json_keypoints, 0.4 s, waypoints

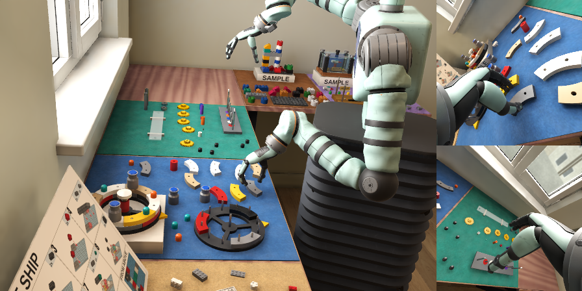R 447 -108 1056, 0 0 -100, 100 0 0, 81, tips 13 -10 103, 18 89 104, 3 90 105. L 315 221 786, 0 0 -100, -83 -56 0, 35, tips 13 -16 104, 18 -63 105, 4 -63 105. Base. Camera 162 1348 1428, 21 -88 -43, -96 -26 8
{"right": {"points": [446.8, -108.4, 1175.6, 396.2, -108.5, 1055.7, 496.8, -108.4, 1055.5], "thumb": [12.6, -10.3, 103.3], "index": [17.8, 89.0, 104.3], "middle": [3.4, 89.6, 105.3]}, "left": {"points": [315.3, 220.2, 906.4, 292.2, 205.3, 786.5, 337.3, 236.2, 786.4], "thumb": [12.7, -15.7, 104.1], "index": [17.7, -62.9, 105.1], "middle": [4.0, -63.1, 104.7]}, "base": [0.0, 0.0, 0.000]}

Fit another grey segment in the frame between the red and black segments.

{"right": {"points": [446.9, -107.5, 1176.2, 396.4, -107.7, 1056.3, 497.0, -107.6, 1056.1]}, "left": {"points": [315.3, 221.3, 886.2, 296.6, 208.7, 766.3, 332.9, 234.2, 766.1], "thumb": [12.8, -21.3, 104.1], "index": [17.6, -57.1, 105.1], "middle": [3.3, -57.3, 104.6]}, "base": [0.9, -0.7, -0.001]}
